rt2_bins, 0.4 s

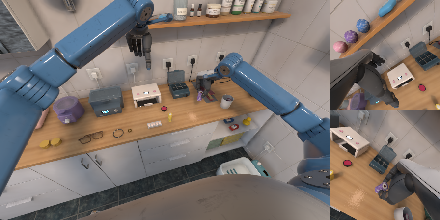R 713 -433 163, 0 0 -100, 100 4 0, 14, tips 22 42 176, 22 90 177, 10 64 89, -14 60 79, -31 60 72. L 825 -119 374, 0 0 -100, -100 0 0, 136, tips 22 15 175, 30 -149 177, 6 -149 178, -18 -150 173, -40 -147 146. Camera 135 -27 691, 67 -19 -71, -28 -96 0

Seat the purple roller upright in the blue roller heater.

0 195 144 136 128 127 142 255 128 128 128 128 128 128 128 128 128 128 128 128 128 128 128 129 128 128 128 128 128 0 128 128 128 128 128 128 128 128 128 128 128 128 128 128 128
